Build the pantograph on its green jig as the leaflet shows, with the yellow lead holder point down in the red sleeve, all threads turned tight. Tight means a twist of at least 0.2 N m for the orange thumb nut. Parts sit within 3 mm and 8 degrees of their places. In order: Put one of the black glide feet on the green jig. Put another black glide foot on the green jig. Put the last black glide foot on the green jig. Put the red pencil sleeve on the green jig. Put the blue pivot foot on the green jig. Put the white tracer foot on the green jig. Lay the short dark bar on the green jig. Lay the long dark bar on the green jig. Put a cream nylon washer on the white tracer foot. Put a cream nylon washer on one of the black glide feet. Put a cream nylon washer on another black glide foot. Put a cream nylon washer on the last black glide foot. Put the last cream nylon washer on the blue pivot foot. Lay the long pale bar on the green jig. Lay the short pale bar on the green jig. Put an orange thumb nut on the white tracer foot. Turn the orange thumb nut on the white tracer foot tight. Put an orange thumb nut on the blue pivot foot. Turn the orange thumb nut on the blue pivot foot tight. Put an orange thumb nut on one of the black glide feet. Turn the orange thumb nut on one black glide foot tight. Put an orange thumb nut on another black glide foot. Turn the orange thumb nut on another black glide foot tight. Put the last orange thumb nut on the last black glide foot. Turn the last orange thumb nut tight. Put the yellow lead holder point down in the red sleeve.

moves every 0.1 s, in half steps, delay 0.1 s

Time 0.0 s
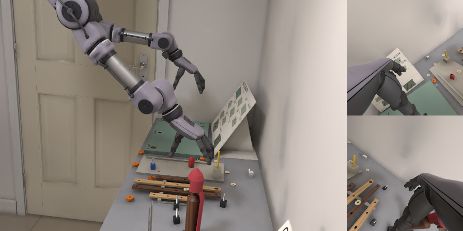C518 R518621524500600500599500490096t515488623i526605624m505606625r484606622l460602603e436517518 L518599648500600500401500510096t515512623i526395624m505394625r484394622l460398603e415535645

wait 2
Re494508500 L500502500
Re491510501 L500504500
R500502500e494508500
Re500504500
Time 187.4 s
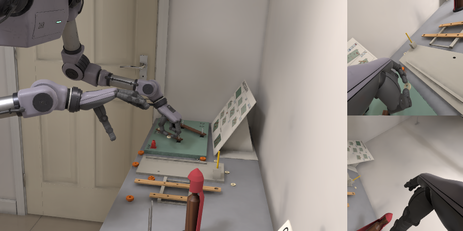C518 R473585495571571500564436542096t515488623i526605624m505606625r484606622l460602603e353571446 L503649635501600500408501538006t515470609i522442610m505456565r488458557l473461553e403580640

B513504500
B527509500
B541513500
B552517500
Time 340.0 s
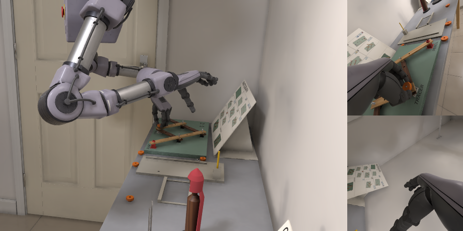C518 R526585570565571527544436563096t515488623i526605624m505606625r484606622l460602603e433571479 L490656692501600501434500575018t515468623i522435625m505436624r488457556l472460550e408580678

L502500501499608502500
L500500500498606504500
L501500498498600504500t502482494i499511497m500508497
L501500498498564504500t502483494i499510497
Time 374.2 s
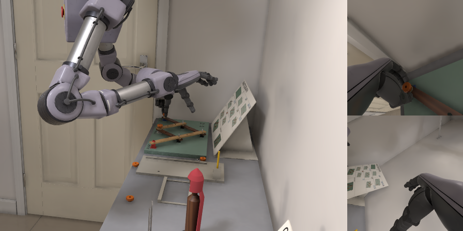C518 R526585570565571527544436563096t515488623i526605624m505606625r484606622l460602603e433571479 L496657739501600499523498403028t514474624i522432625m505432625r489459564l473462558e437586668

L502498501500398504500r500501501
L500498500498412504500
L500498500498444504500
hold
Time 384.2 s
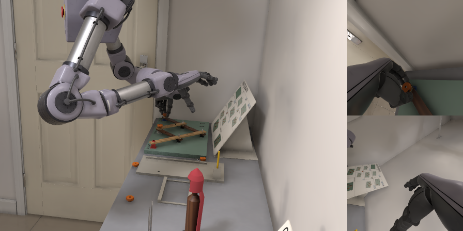C518 R526585570565571527544436563096t515488623i526605624m505606625r484606622l460602603e433571479 L496657739501600500557499418027t515474624i522432625m505432625r489460565l473462558e449583669

L500498500498440504500r500500501
L501496498499474502500
hold
hold
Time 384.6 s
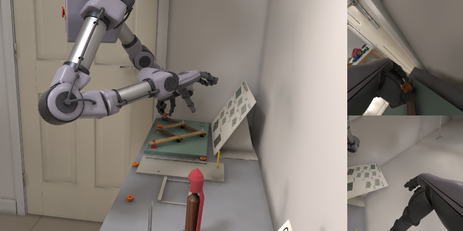C518 R526585570565571527543436563096t515488623i526605624m505606625r484606622l460602603e433571479 L496656740501600500587499450028t515474624i522431625m505431625r489460566l473462559e466573674

L500500500
L500502500501502503500t500497500i500504500m500504500
L496502498
L499500497500508500500i500504500m500505500
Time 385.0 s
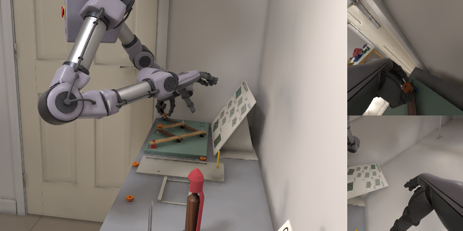C518 R526585570565571527544436563096t515488623i526605624m505606625r484606622l460602603e433571479 L496657739499600500586500450027t515474624i522432625m505432625r489460566l473462559e467573674

L500500500498538499500i500501500m500501500
L498502499500570500500t502483495i499508498m500507497r500500498l500500499
L496502498500592500500t503469487i499515494m500514493r500500497l500500497
L496502498498602499500t504466485i499518493m500516492
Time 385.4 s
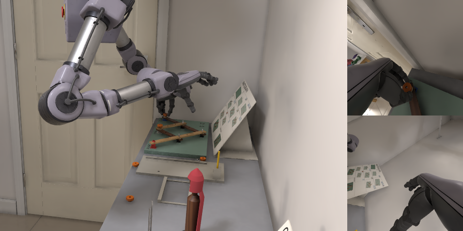C518 R526585570565571527544436563096t515488623i526605624m505606625r484606622l460602603e434571479 L496657739499600500571501429020t515471624i522435625m505436625r489460566l473462559e456580670

L500500500498608499500t503469487m500516493r500500497
L498500499499610497500t503471488i499518494r500500497l500500498
L498500499499608497500t502473489i499516495m500514494l500500498
L498500499499612497500t502476491i499514496m500512495r500500497l500500498
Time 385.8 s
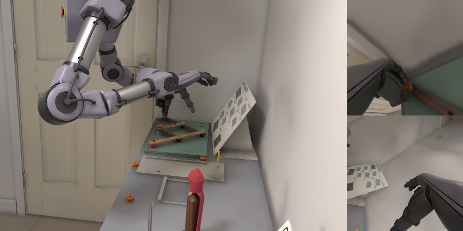C518 R526585570565571527544436563096t515488623i526605624m505606625r484606622l460602603e434571479 L496657739498600499503500400017t516468623i522436625m505437624r489460562l473462556e432586668

L498500499499606497500t501480493i499511497m500510496l500499498
L498500499499598497500t501483494i499510497m500508497r500499497l500499498
L500500500499592497500t500487496i499508498m500507498l500499498
L499502502498588499500t500488497m500506498r500499498l500499498
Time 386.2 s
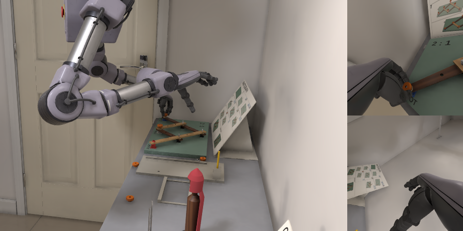C518 R526585570565571527544436563096t515488623i526605624m505606625r484606622l460602603e434571479 L495657739498600500433499426018t515469623i522435625m505436625r488459559l473461553e416583675

L497502501496584498500t500489497r500499498
L497502501496586498500l500499499
L497502501498584499500i499507498r500499499
L500500500498578499500
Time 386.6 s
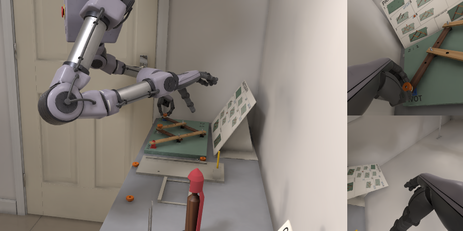C518 R526585570565571527544436563096t515488623i526605624m505606625r484606622l460602603e433571479 L495657739499600501402499480019t515470624i522436625m505436625r488458556l472460551e415576687

L500500500496550498500t501487496r500499500
L500500500
hold
Lt501486496i499508498m500507498
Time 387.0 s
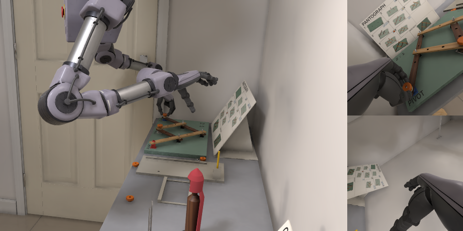C518 R526585570565571527544436563096t515488623i526605624m505606625r484606622l460602603e433571479 L495657739500600500401500517019t515470624i522436625m505436625r488457556l472460551e422572693

Lt501489497i500506498m500505498
Lt500496499i500502499m500502499
L500500500500494500500t500501500i500499500m500499500
L500500500499466502500
L501502498501434503500t500501500i500499500m500499500
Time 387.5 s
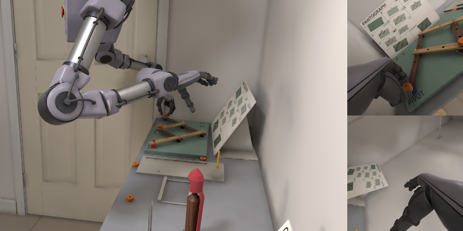C518 R526585570565571527544436563096t515488623i526605624m505606625r484606622l460602603e433571479 L495657739500600500401500515021t515471624i522435625m505436625r488457556l472460551e422572693

L500502496502420501500i500499500m500499500
L502500496501416498500t500502500i500498500m500498500
L503498499503414497500
L503500499503414499500t500501500
